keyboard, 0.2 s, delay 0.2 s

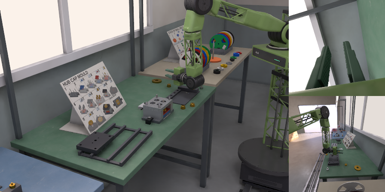R 132 651 2051, -69 -1 73, -1 100 1, 26. Base. Camera 788, -1 37 93, 100 2 0

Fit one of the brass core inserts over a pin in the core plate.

> a1 f3 w11 k4 q4 l8 z11
